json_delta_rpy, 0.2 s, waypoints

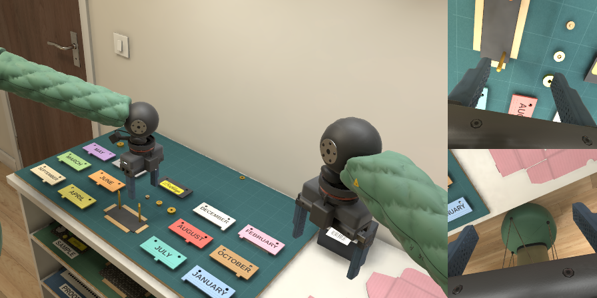R 652 -86 1090, 0 0 -100, 0 -100 0, 110. L 611 463 911, -1 0 -100, 98 20 -1, 70. Camera 144 -369 1606, 58 64 -51, 77 -64 6

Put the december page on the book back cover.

{"right": {"position": {"x": -0.4, "y": 0.5, "z": 0.4}}, "left": {"position": {"x": 44.1, "y": -33.1, "z": -13.6}, "rotation": {"roll": -0.2, "pitch": -0.3, "yaw": 0.0}}}
